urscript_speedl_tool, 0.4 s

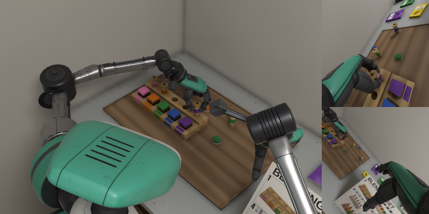R 209 649 542, 1 100 0, 52 0 85, 96, tips 15 -12 123, 21 106 124, 4 106 125, -13 107 122, -28 104 102. L 103 927 994, 3 100 -4, -100 3 -7, 15, tips 15 -32 124, 24 -63 125, 6 -61 125, -10 -43 56, -22 -42 51. Base. Camera 1009, -1 68 73, 100 2 0

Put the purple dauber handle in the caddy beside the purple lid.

speedl(in_tool([0.000, 0.000, 0.000, 0.00, 0.00, 0.00]), a=5) # right
rq_move(0) # right
set_thumb([0.000, 0.000, 0.000]) # right
set_index([0.000, 0.000, 0.000]) # right
set_middle([0.000, 0.000, 0.000]) # right
set_ring([0.000, 0.000, 0.000]) # right
set_little([0.000, 0.000, 0.000]) # right
speedl(in_tool([-0.002, 0.000, 0.042, 0.00, 0.00, 0.00]), a=5) # left
rq_move(255) # left
set_thumb([0.000, 0.000, 0.000]) # left
set_index([0.000, 0.000, 0.000]) # left
set_middle([0.000, 0.000, 0.000]) # left
set_ring([0.000, 0.000, 0.000]) # left
set_little([0.000, 0.000, 0.000]) # left
set_base([0.000, 0.000, 0.000])
